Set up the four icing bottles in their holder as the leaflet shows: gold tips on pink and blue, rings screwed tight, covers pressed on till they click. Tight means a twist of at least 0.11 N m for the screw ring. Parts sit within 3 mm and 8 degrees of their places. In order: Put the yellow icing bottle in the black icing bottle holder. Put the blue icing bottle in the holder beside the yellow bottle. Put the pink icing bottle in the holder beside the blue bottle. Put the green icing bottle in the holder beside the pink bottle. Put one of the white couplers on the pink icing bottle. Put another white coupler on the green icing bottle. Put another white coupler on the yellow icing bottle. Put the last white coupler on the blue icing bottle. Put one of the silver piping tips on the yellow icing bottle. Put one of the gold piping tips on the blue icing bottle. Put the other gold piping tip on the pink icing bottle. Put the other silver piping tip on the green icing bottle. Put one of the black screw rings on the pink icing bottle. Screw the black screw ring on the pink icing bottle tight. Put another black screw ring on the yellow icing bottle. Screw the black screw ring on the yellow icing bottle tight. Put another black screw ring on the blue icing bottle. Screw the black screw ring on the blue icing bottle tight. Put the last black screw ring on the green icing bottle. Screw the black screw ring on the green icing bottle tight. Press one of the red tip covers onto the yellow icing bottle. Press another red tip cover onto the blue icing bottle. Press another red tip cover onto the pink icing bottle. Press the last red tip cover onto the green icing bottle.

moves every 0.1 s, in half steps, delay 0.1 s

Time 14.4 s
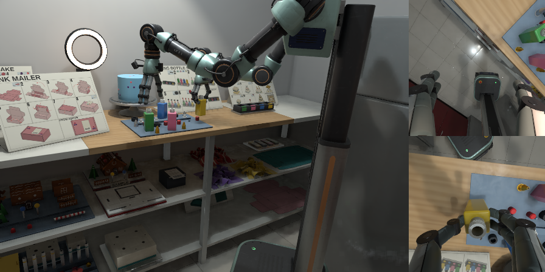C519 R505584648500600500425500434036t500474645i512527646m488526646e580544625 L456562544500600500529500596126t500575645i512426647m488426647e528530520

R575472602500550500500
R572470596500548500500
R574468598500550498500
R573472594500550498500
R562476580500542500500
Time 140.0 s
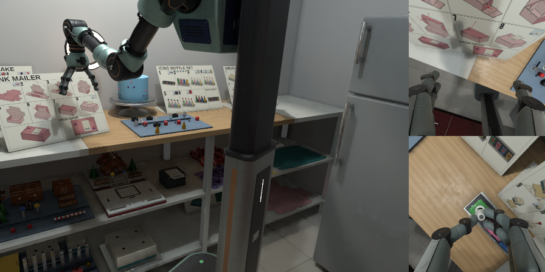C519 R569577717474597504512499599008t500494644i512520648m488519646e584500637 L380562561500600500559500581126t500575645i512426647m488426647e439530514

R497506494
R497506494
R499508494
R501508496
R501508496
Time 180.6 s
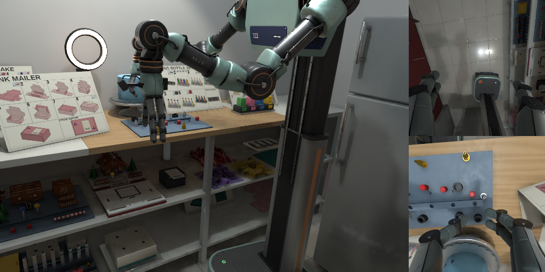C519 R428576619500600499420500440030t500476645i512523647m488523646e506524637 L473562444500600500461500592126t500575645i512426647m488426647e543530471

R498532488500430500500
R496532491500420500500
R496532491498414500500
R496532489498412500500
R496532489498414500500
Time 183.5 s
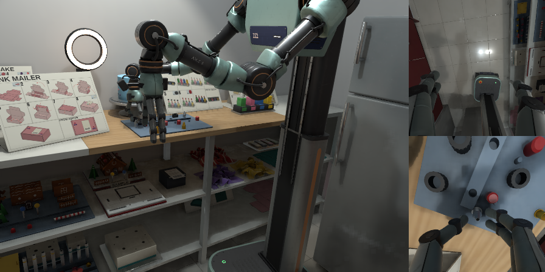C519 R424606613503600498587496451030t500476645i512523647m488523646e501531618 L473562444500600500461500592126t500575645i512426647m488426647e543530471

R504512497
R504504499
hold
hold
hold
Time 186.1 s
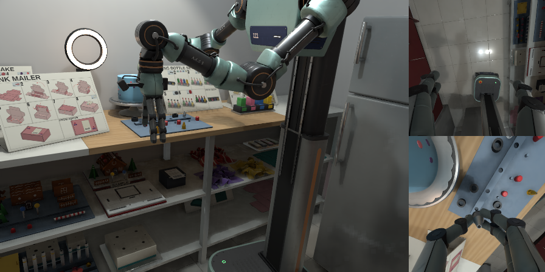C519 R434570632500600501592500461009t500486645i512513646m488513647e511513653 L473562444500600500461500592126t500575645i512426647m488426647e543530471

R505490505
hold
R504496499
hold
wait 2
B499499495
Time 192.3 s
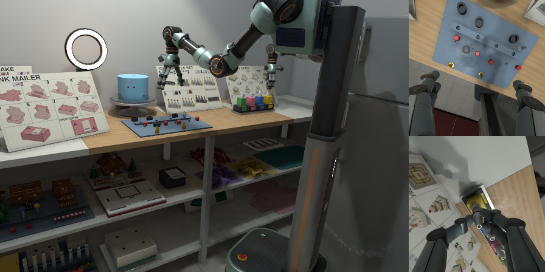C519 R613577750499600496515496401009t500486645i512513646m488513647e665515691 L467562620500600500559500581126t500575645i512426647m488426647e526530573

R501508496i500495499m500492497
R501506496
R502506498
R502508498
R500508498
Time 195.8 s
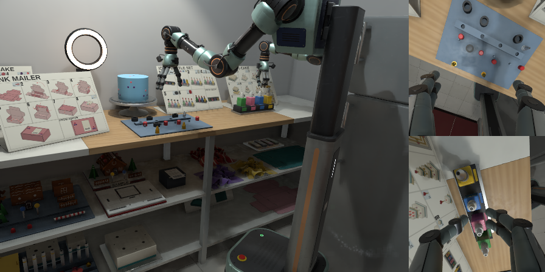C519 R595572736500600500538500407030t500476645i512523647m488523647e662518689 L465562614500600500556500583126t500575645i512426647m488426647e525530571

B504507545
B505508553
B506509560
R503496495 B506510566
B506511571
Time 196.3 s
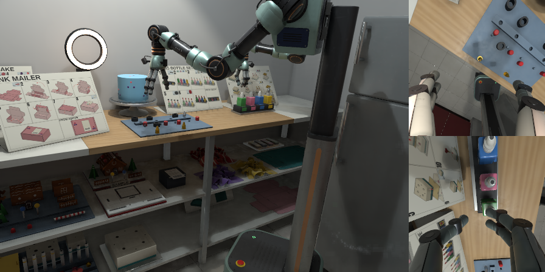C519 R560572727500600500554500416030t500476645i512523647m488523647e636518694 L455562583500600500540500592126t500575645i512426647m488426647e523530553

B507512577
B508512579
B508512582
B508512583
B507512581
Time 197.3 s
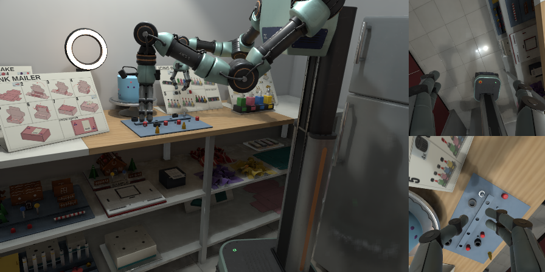C519 R468572657500600500593500463030t500476645i512523647m488523647e546518673 L465562479500600500479500598126t500575645i512426647m488426647e539530492

B505509558
B505508552
B505506544
B504505536
B502504526
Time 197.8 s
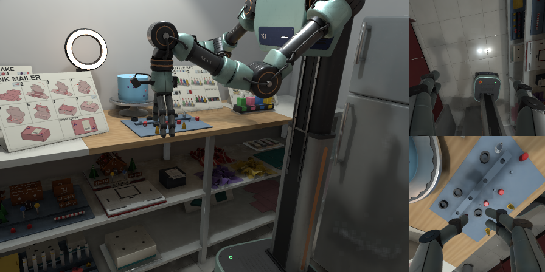C519 R451572629500600500598500480030t500476645i512523647m488523647e527518660 L479562453500600500463500593126t500575645i512426647m488426647e549530480

B501503517
B501501509
hold
hold
hold
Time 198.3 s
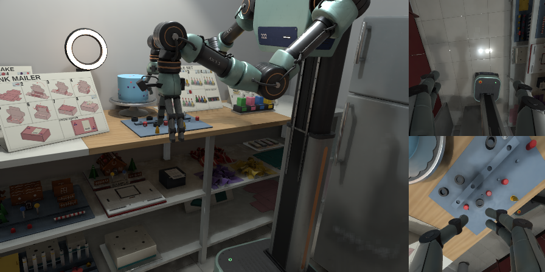C519 R448572622500600500599500484030t500476645i512523647m488523647e521518654 L483562447500600500459500591126t500575645i512426647m488426647e553530476

hold
hold
hold
hold
hold
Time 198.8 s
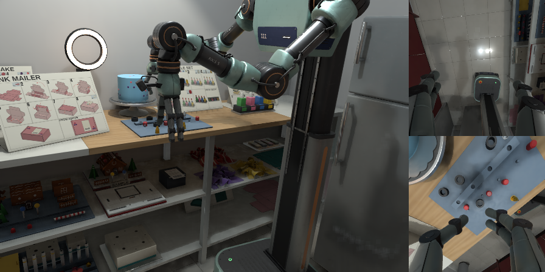C519 R448572622500600500599500484030t500476645i512523647m488523647e521518654 L483562447500600500459500591126t500575645i512426647m488426647e553530476

R505504493
R506512480
R511524461
R512536447500498500500
R515550432500498498500
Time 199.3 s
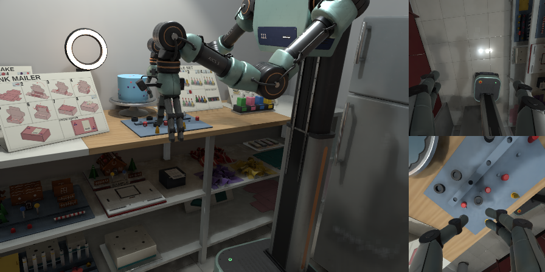C519 R449578615500600500599500485030t500476645i512523647m488523647e522526647 L483562447500600500459500591126t500575645i512426647m488426647e553530476

R519560421500498498500
R520562417500496498500
R519558419500496498500
R514548438
R512540457500498500500
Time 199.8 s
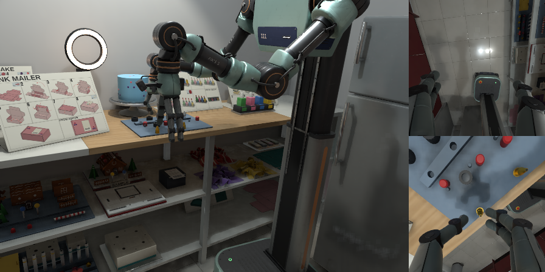C519 R453592596503600499599497487030t500476645i512523647m488523647e525539628 L483562447500600500459500591126t500575645i512426647m488426647e553530476

R508532478
R504524491
R502512498500500500500
R502504500
R502500500
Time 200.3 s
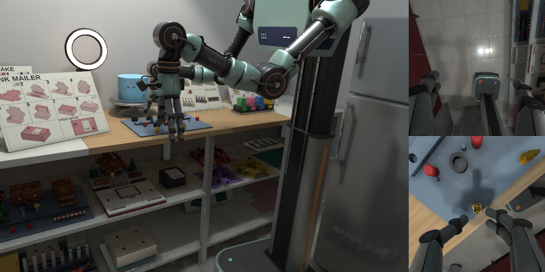C519 R454599591503600499599497488030t500476645i512523647m488523647e527543620 L483562447500600500459500591126t500575645i512426647m488426647e553530476

hold
hold
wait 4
R504508501
R504520501502500500500
R502532502
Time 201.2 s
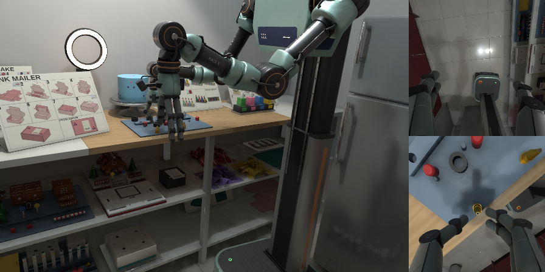C519 R454600591503600499599497488030t500476645i512523647m488523647e527543620 L483562447500600500459500591126t500575645i512426647m488426647e553530476

R502536502
R502532502
R504524499
R502514500
R502506500
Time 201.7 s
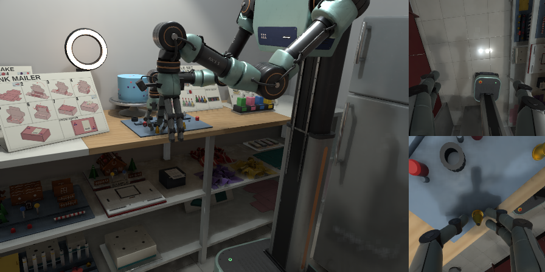C519 R454609592504600500599496488030t500476645i512523647m488523647e527544618 L483562447500600500459500591126t500575645i512426647m488426647e553530476

hold
hold
hold
R502498500500498500500t500505500i500494500m500494500
hold
Rt500505500
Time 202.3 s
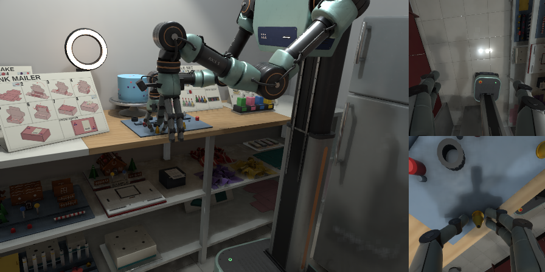C519 R454610592504600500599496488025t500478645i512521647m488521647e527544617 L483562447500600500459500591126t500575645i512426647m488426647e553530476

Rt500505500i500494500m500494500
Rt500505500i500494500m500494500
Rt500505500i500494500m500494500
Rt500505500i500494500m500494500
R502494502t500501499i500498499m500498499
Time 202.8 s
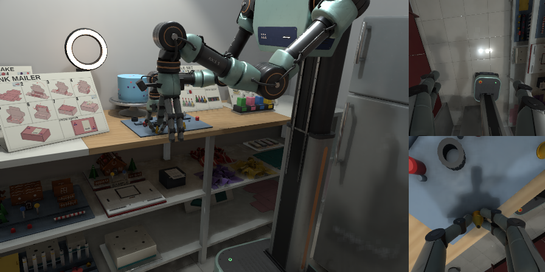C519 R454610592504600500599496489012t500485646i512513647m488513647e527544617 L483562447500600500459500591126t500575645i512426647m488426647e553530476

R502486502t500504498i500496498m500496498
R502474502t500508496i500494497m500494497
R503454507t500510496i500493497m500494497
R503432516
R502414532500496500500m500494498
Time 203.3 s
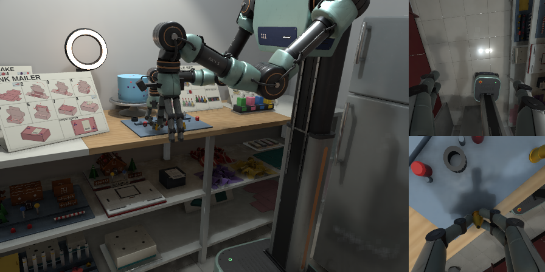C519 R454605592503600500599497489010t500485645i512512647m488512646e527544619 L483562447500600500459500591126t500575645i512426647m488426647e553530476

R503404544500490502500
R501400549500488502500
R503402544500488502500
R501420536498490502500
R501438528498492502500
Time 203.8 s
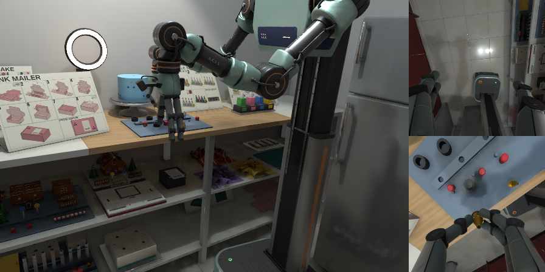C519 R454578604501600501600499497009t500486645i512512647m488512647e523531641 L483562447500600500459500591126t500575645i512426647m488426647e553530476

R502454520
R502470512500498500500
R503482506500498500500
R503488504
hold
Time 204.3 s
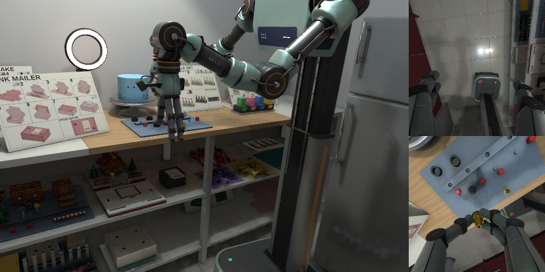C519 R454570608500600500600500501009t500486645i512512647m488512647e522526647 L483562447500600500459500591126t500575645i512426647m488426647e553530476

hold
hold
B500500498
B499498492
B498496482
B497494473
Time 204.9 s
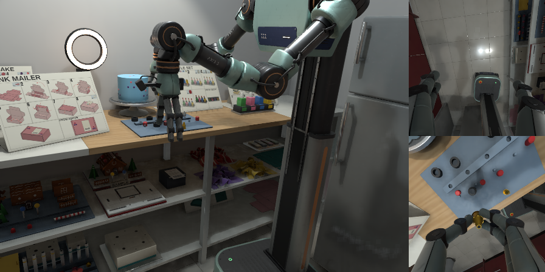C519 R454569610500600500600500500009t500486645i512512647m488512647e522525649 L482562448500600500460500592126t500575645i512426647m488426647e552530477

B497492464
B496490456
B495489447
B494488441
B493486435
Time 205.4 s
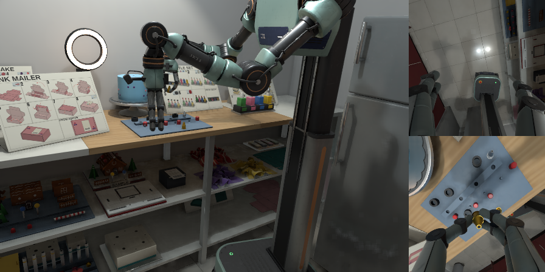C519 R464569635500600500599500486009t500486645i512512647m488512647e537525664 L468562471500600500474500596126t500575645i512426647m488426647e542530489

B492485429
B492484426
B491483420
B491483419
B491483417
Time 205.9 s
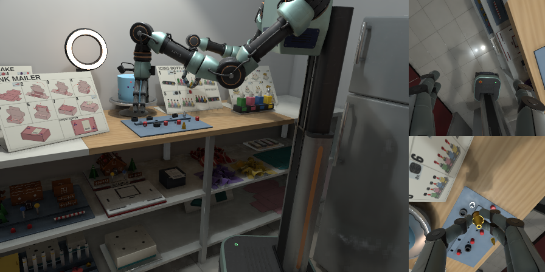C519 R492569677500600500592500460009t500486645i512512647m488512647e570525685 L453562518500600500500500600126t500575645i512426647m488426647e528530515

B491483416
B491483419
B492484422
B492484425
B492485428
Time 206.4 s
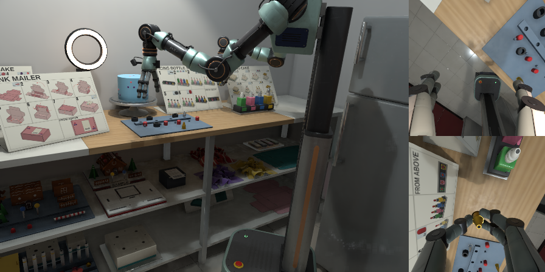C519 R536569713500600500575500434009t500486645i512512647m488512647e613525697 L450562573500600500530500595126t500575645i512426647m488426647e521530548

B493486433
B494487439
B495489448
B495491456
B496492464
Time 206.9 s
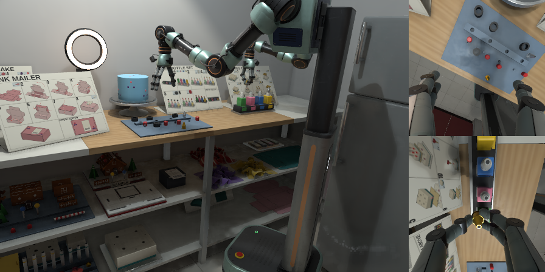C519 R579569732500600500556500417009t500486645i512512647m488512647e652525696 L462562618500600500553500585126t500575645i512426647m488426647e524530577

B498494473
B499496482
B499499492
hold
hold
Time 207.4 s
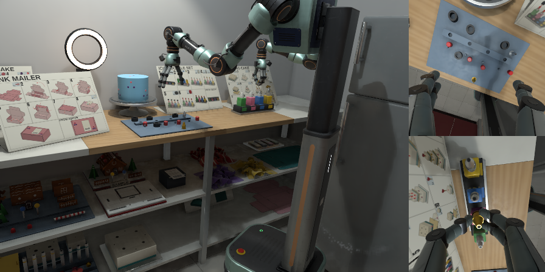C519 R593569735500600500550500413009t500486645i512512647m488512647e660525695 L467562631500600500559500580126t500575645i512426647m488426647e525530584

hold
hold
hold
hold
hold
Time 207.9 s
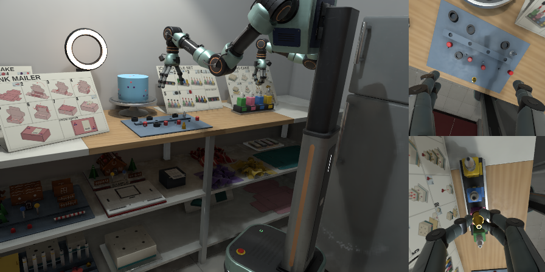C519 R592569735500600500550500413009t500486645i512512647m488512647e660525695 L466562630500600500559500581126t500575645i512426647m488426647e525530584

hold
R507506503500500498500
R512514512497498496500
R514520518495498497500
R514518518495498497500
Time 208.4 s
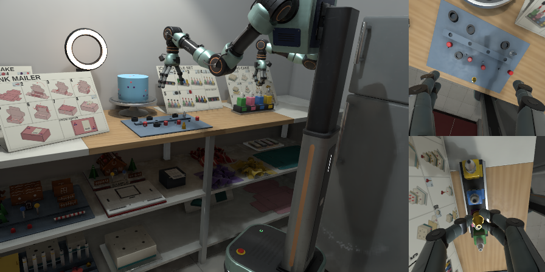C519 R593571736501600499550498414009t500486645i512512647m488512647e659525695 L466562630500600500559500581126t500575645i512426647m488426647e525530584

R510512510495498497500
R504506501
hold
hold
hold
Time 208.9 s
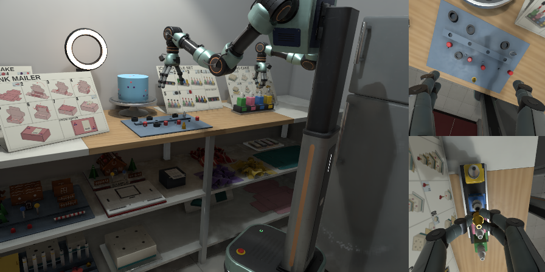C519 R595575739503600495551494414009t500486645i512512647m488512647e657526695 L466562630500600500559500581126t500575645i512426647m488426647e525530584

R502498498
hold
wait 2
R504498497
R506502499
R508504500
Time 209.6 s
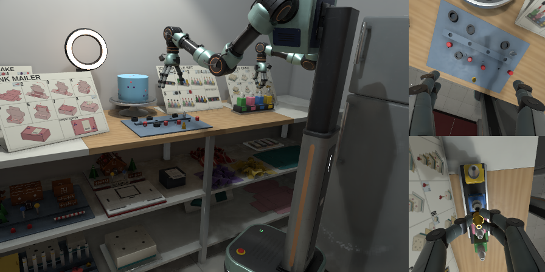C519 R595575739503600496551494414009t500486645i512512647m488512647e658526695 L466562630500600500559500581126t500575645i512426647m488426647e525530584

R508504500
R508504498
R506506499
R504506499
R504508497
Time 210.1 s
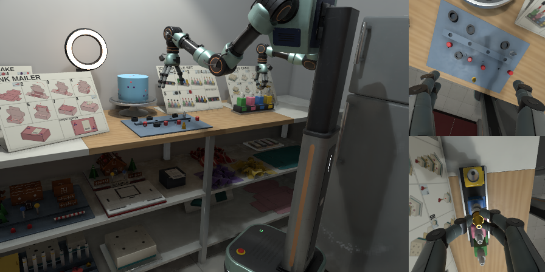C519 R597577740503600496551494414009t500486645i512512647m488512647e659526695 L466562630500600500559500581126t500575645i512426647m488426647e525530584

R504508497
R502508498
R502508498
R499508496502500500500
R499508496
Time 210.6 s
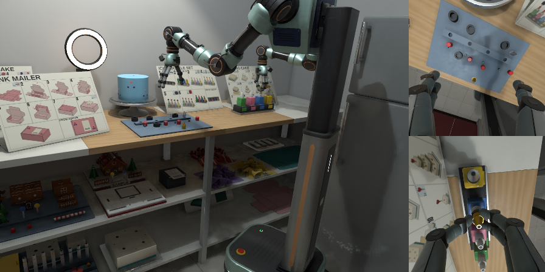C519 R598580740504600496551494414009t500486645i512512647m488512647e659527694 L466562630500600500559500581126t500575645i512426647m488426647e525530584

R501506496
R502506498
R502506498
hold
hold
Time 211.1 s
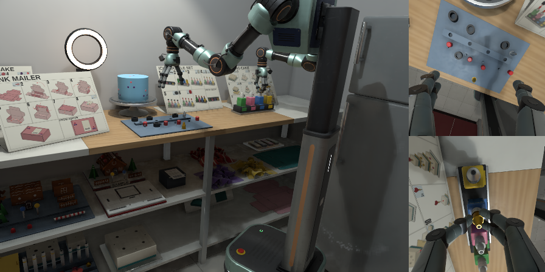C519 R598582740504600496551495414009t500486645i512512647m488512647e658528693 L466562630500600500559500581126t500575645i512426647m488426647e525530584

hold
Rt500504499i500497499m500497499
Rt500500499i500499500m500499500
Rt500498500i500502500m500502500
Rt500497500i500503500m500503500
R502488498t500497500i500504500m500504500
R499476496t500492500i500509500m500509500
R497462493t500494500
R491456487
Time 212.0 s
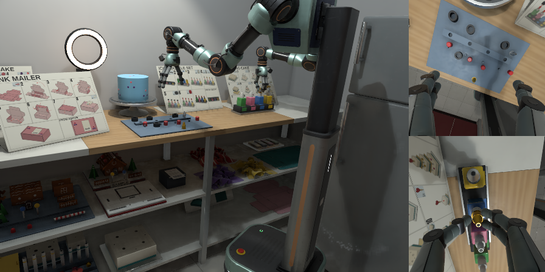C519 R598580740504600496551495414019t500481645i512517647m488517647e659527694 L466562630500600500559500581126t500575645i512426647m488426647e525530584

R481462473502504502500
R471474457503506504500t500499500
R475486444503508504500
R482492438505508503500
R490494447505506503500
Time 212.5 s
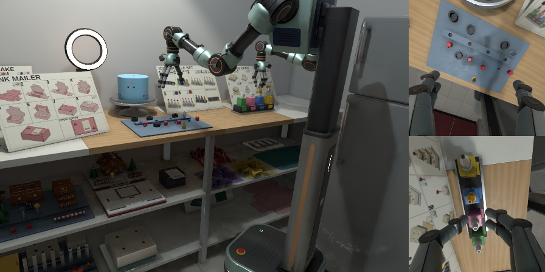C519 R592573732502600498548498412029t500476645i512523647m488523647e659528693 L466562630500600500559500581126t500575645i512426647m488426647e525530584

R495496462502504502500
R498498478
R498498488
hold
hold
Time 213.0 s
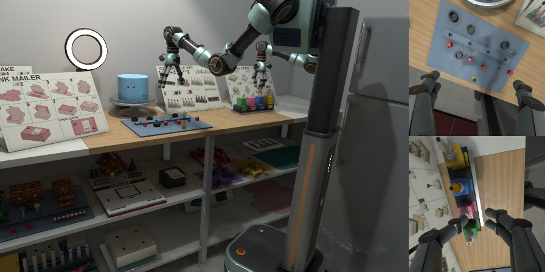C519 R590572724500600500545500411030t500476645i512523647m488523647e660531689 L466562630500600500559500581126t500575645i512426647m488426647e525530584

hold
hold
B501505503
B503514507
B506525513
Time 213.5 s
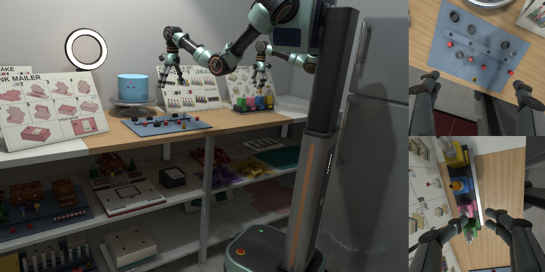C519 R588572723500600500546500411030t500476645i512523647m488523647e657530688 L465561628500600499559501581126t500575645i512426647m488426647e523530581

B508534518
B510543523
B511551526
B512557529
B512561532
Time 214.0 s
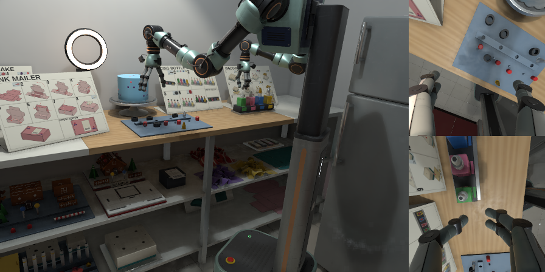C519 R556572702500600500554500416030t500476645i512523647m488523647e629531674 L442562597500600500551500586126t500575645i512426647m488426647e505530556

B513565535
B513567535
B514568536
B514565535
B513563534
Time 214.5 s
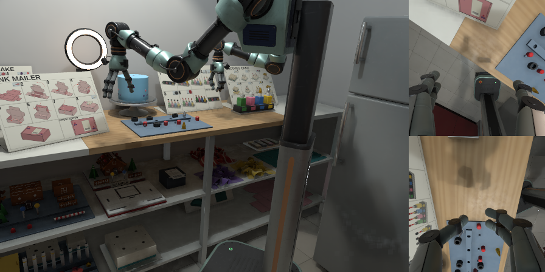C519 R515572668501600500564500423030t500476645i512523647m488523647e591531651 L415562549500600500539500592126t500575645i512426647m488426647e484530517

B512559530
B511553528
B509544524
B508536519
B506528514
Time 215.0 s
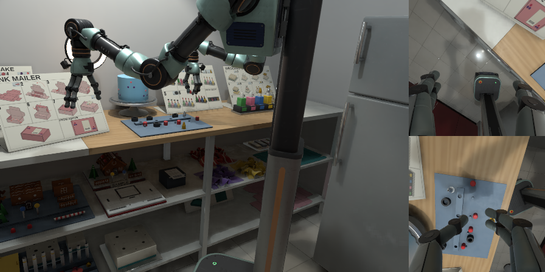C519 R489572641501600501571500430030t500476645i512523647m488523647e568530633 L401562513500600500531500595126t500575645i512426647m488426647e473530491

B504518510
B502507505
hold
hold
hold
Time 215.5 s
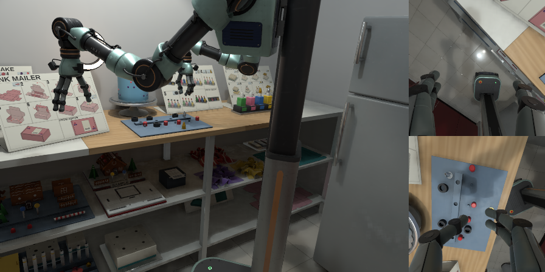C519 R482572634500600500573500431030t500476645i512523647m488523647e560530626 L398562504500600500529500596126t500575645i512426647m488426647e469530480

R502498498
hold
hold
hold
hold
